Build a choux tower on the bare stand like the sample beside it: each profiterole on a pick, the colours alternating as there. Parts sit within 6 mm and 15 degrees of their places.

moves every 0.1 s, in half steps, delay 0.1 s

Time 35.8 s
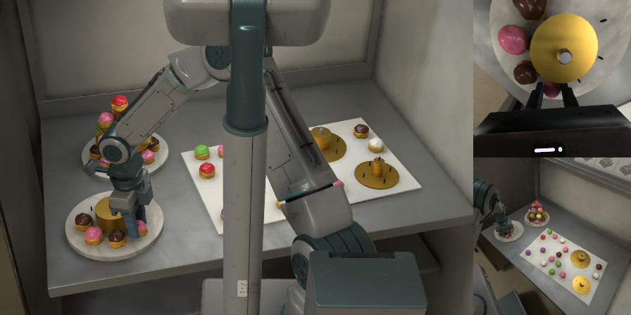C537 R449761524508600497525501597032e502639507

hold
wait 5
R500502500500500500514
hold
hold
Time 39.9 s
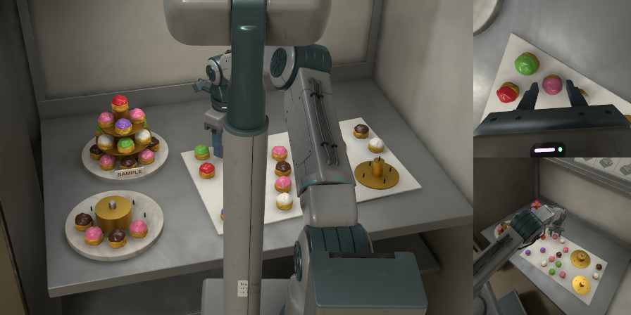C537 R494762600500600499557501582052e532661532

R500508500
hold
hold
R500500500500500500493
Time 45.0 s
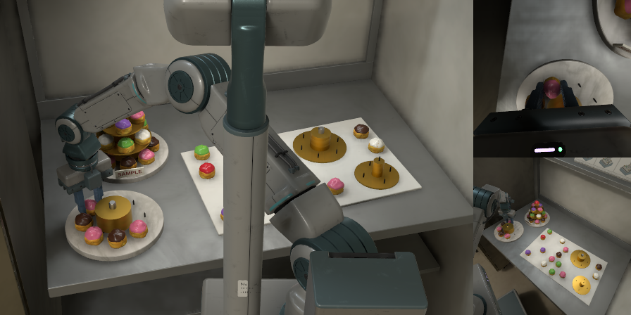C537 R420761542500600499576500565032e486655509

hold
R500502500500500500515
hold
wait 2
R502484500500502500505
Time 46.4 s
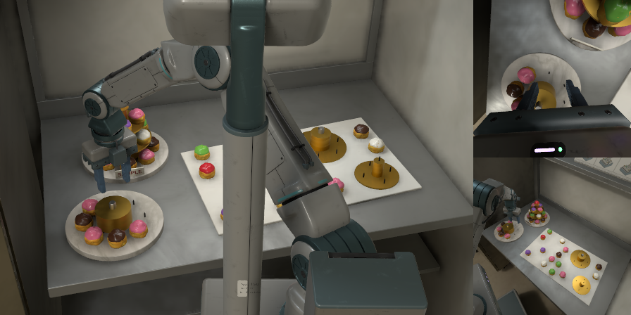C537 R439749552498600501579501561052e503641510

R597498549500506500500
R597498549502508502500
R597498549502508502500
R597496549502508502500
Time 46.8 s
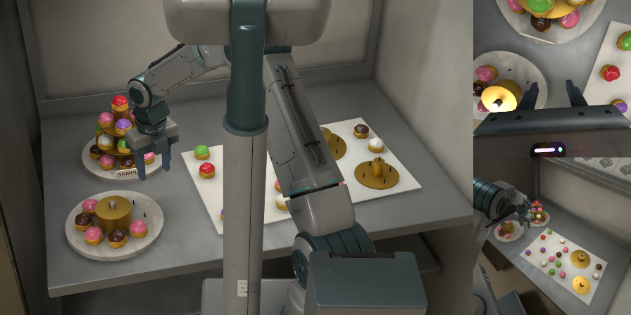C537 R460748562497600503582501557052e515637513

R597498549502508502500
R597496549502508500500
R595496549502508500500
R595498549502508502500e559500512
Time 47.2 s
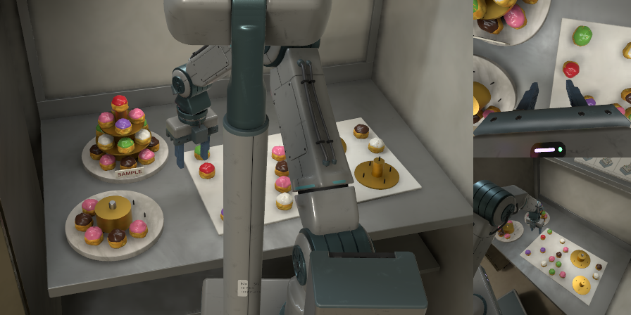C537 R481748573497600505586501552052e527635515

R597498549504508502500
R597498549504508502500
R595496549502508502500
R595498549502508502500
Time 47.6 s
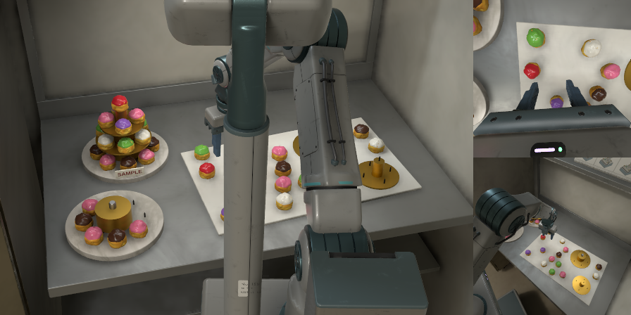C537 R502747583495600507589501546052e539636517

R597498549504508502500
R597496549504508500500
R597496549502508500500
R595498549502508502500
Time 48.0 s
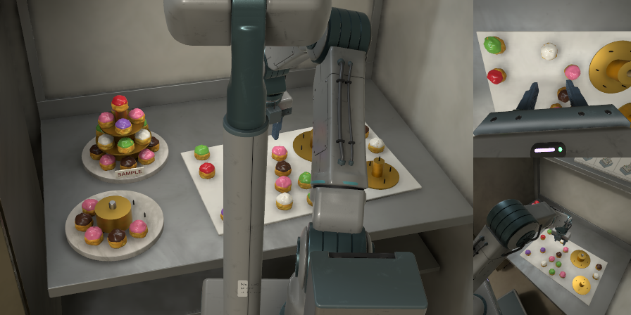C537 R526747595495599510592501540052e550639519

R595498549504508502500
R597498549504508502500
R597498551504508502500
R597500549502506500500
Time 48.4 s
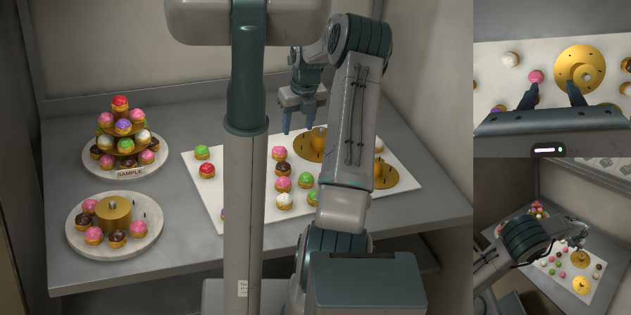C537 R548746606494599513594501535052e560645522

R595500549502506500500
R589500546504506500500
R580504539504506500500
R574514537502506500500
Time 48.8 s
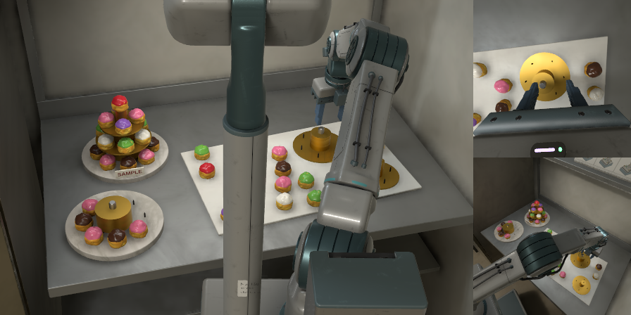C537 R565746615495599514595501531052e568654526

R576526541502506502500
R574530537502504502500
R559524528502504500500
R534514519
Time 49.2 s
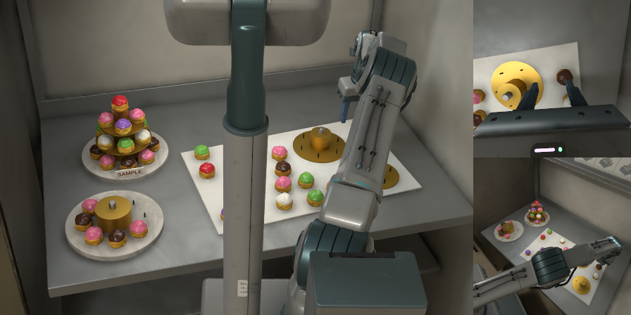C537 R581752622494599516596501527052e574668530

R513506509
R504502502
hold
hold
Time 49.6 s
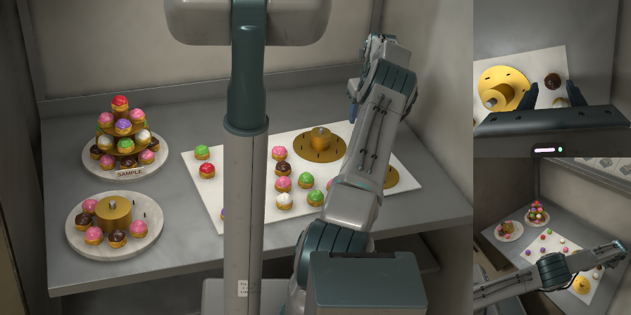C537 R584753624495599516596501527052e574671531

R500518502
R500536502
R498542500
R498534500502500500500
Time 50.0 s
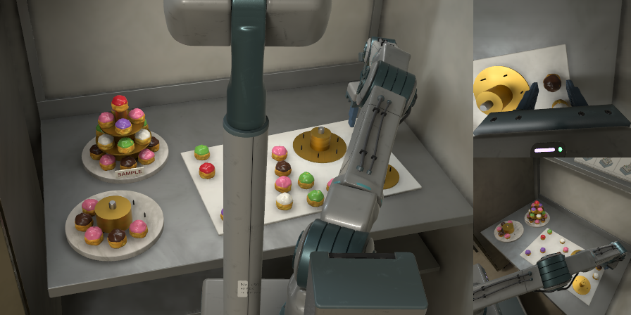C537 R584758624495599516596501527052e574674532

R500524500
R500518500
R500510500
hold
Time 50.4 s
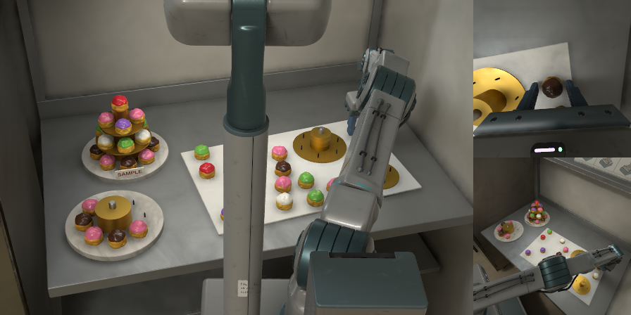C537 R584763624495598517596501527052e574676532

hold
R500500500500500500493
hold
R500500500500500500493
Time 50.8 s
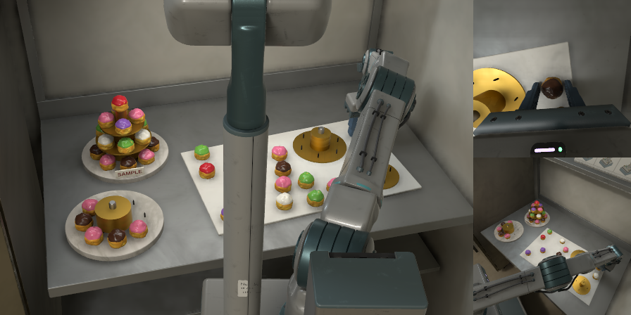C537 R584763624495598517596501526045e574676532

hold
R500500498500500500493
hold
hold
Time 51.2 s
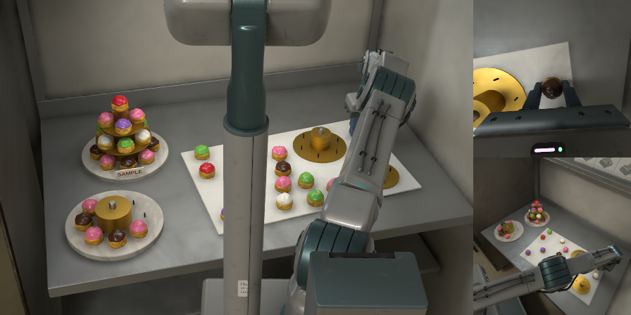C537 R584764624495598517596501527038e575676532

R500498500500500500493
hold
hold
R500500500
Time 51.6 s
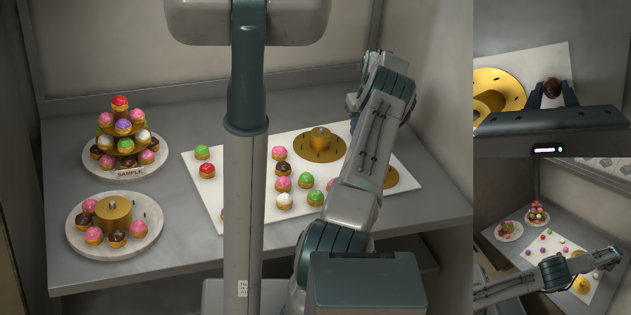C537 R584763624495598517596501527034e575675532

R498498498500500500494
R481482492500502500500
R462462482e495446486
R443442471500504500506
R432432466498504500500
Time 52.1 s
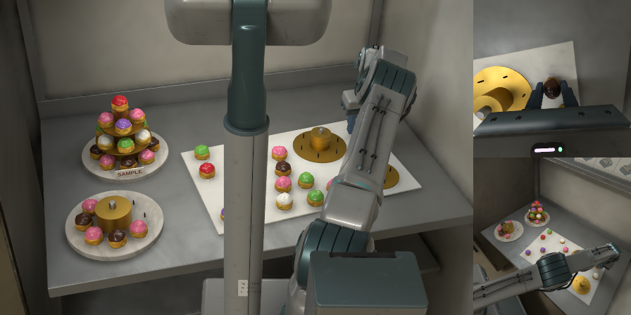C537 R577756621495598517597500525032e573664529

R426434465498504500500
R422444461500506500500
R418464458500506500500
R407484455498506500500
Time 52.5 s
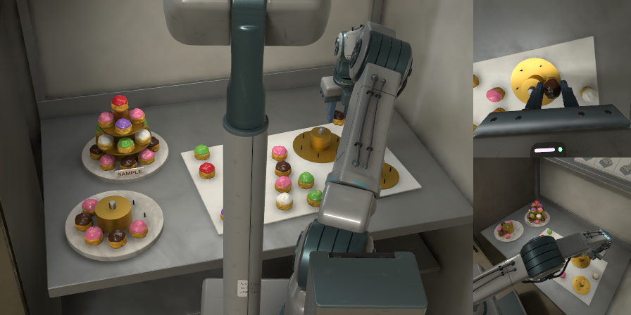C537 R560744612496598517598500521032e564648523

R403498453498506500500
R403500453500506500500
R403502451500506500500
R403504451500506500500
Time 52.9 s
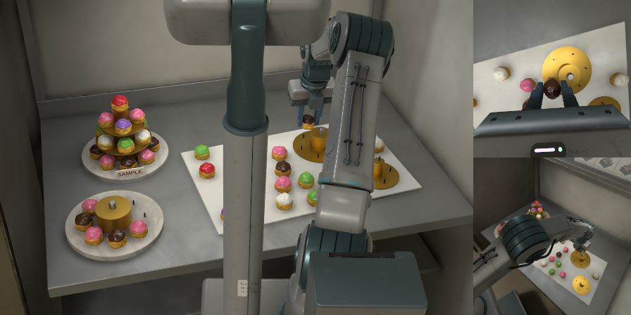C537 R541744603497598517599500517032e552639519

R403504453500506500500
R403502453500506500500
R403502451498506500500
R403504451498508500500
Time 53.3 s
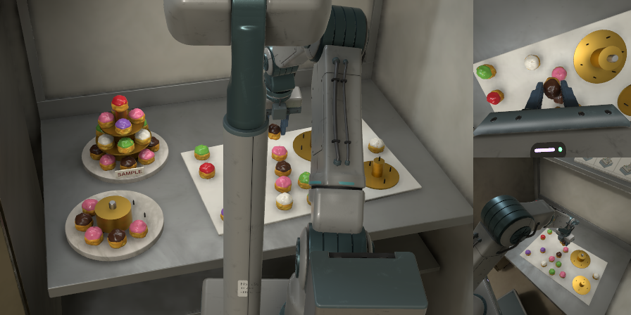C537 R519745593498598517599500512032e539634515

R403502453500508500500
R403504453500506500500
R403504453500506502500
R403504453500506500500e448496483
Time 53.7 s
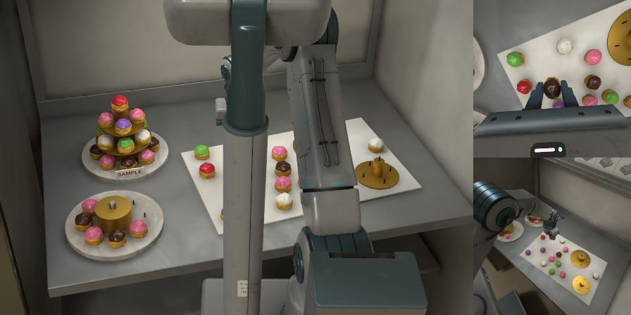C537 R495746581499599517600500506032e526631511

R403502451500506500500
R403504451500506500500
R403504453500506500500
R403504453500506500500
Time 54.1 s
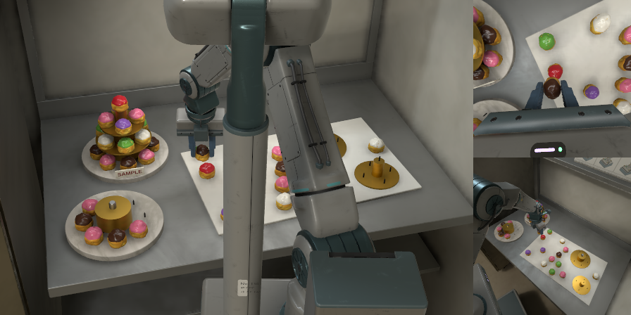C537 R476746572500599517600500502032e514632507

R403502453500506500500
R403502453500506500500
R403504451500506500500
R405504453500506502500
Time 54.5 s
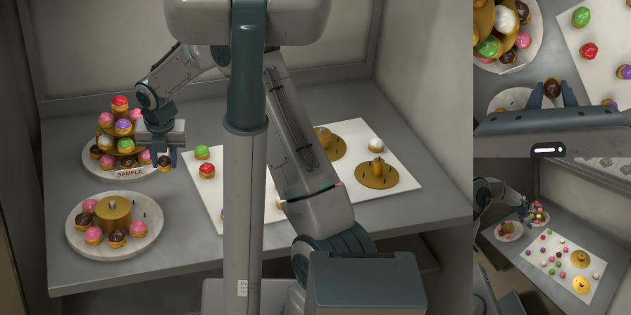C537 R455747562501599517600500497032e500634502

R405502455500506502500
R411502456500504500500
R426502463500504500500
R449502475
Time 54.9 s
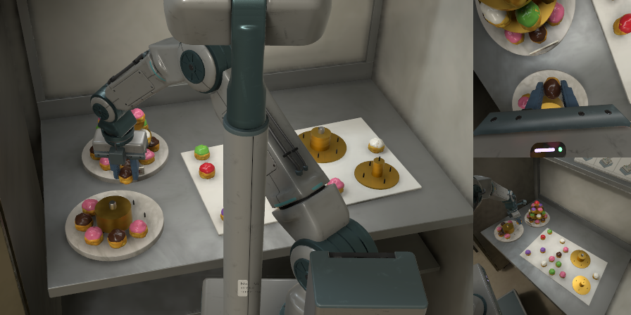C537 R435748553502599517600500493032e489639497

R475500488
hold
hold
hold
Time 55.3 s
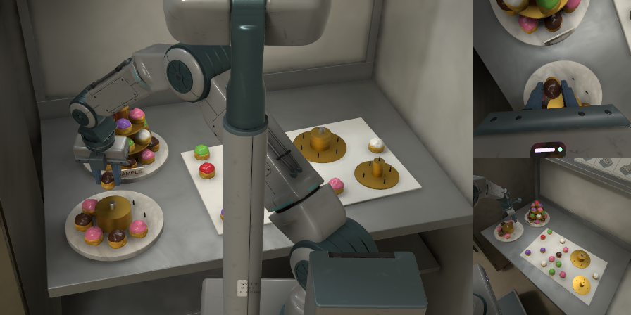C537 R430748550501599517600500492032e487640497

hold
R500516500
R500532500
R500540500
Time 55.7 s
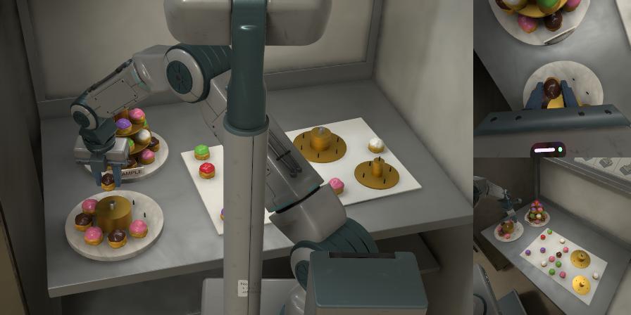C537 R430752550501599517600500492032e486642497

R500538500
R502532500
R502526500
R500520500
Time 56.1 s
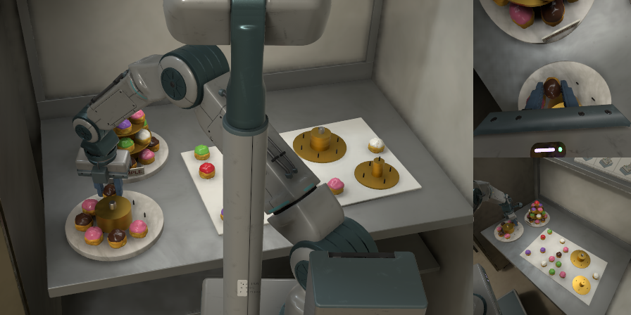C537 R430759550501599517600500492032e484646499

R500516500
R500510500
R502506500
hold
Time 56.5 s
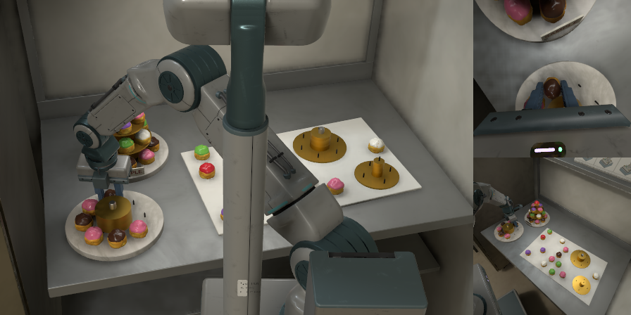C537 R430761550501599517600500492032e483647499

hold
R500500500500500500515
hold
hold
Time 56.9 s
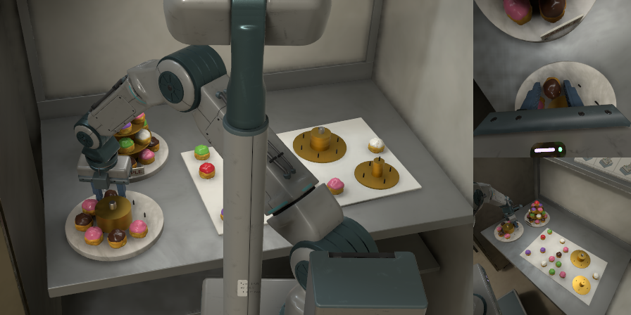C537 R430762550501599517600500492047e483647499

hold
R500496500500500500505
R502474500
R506450501
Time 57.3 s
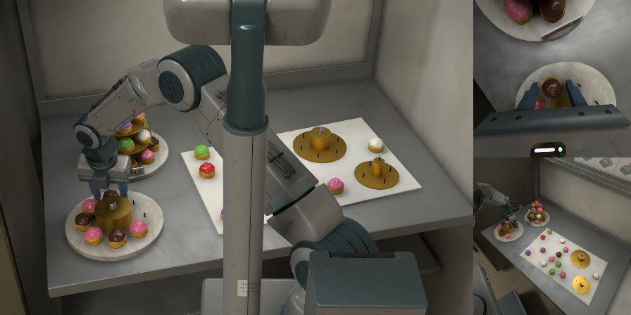C537 R430759550501599517600500492052e484646499

R521450506500502500500
R539466510498504500500
R564484522496506500500
R587494530496506500500
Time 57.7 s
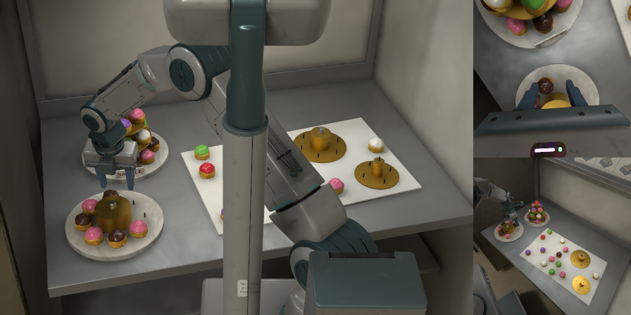C537 R441752554502599515599500489052e491639499

R600500533494506501500
R604500532494508501500e561480528
R604502534494508501500
R606502534494508501500
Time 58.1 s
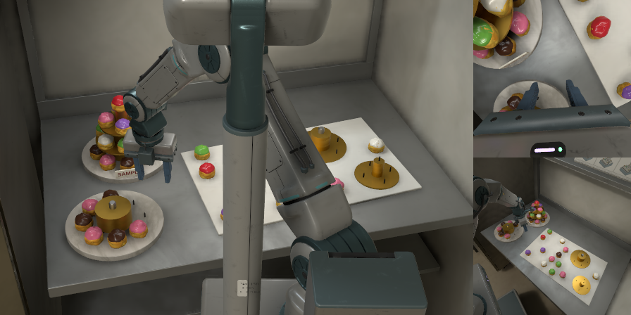C537 R461752560501599511599500484052e504634504

R604502534494508501500
R604500534494508501500
R606502534494508501500
R606502532494510501500
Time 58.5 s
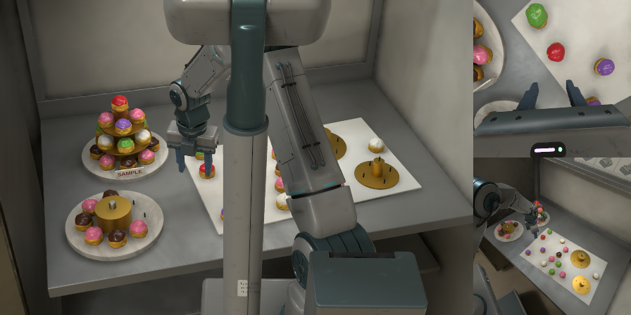C537 R484752567501600507598500478052e517632509

R604502532496510500500
R604500534496508500500
R604500534494508501500
R604502534494508501500
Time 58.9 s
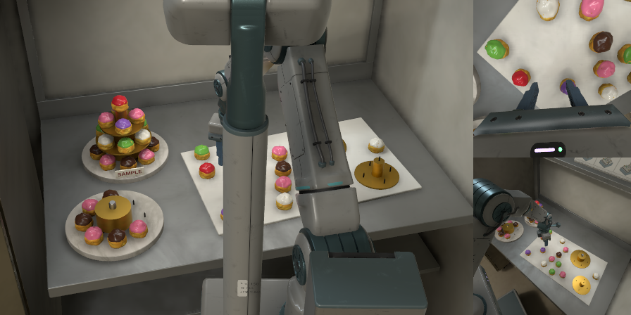C537 R507752574501600503596500472052e529633513

R602502534496506500500
R595502531496506502500
R577502525
R556500519498504500500e535510511
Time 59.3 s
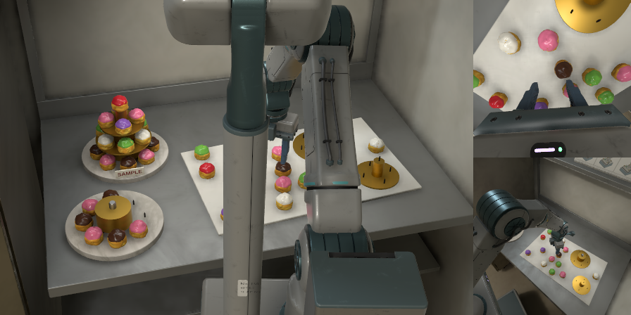C537 R527753581499600500595501468052e540635516

R527500509
R508500503
R500500500
hold
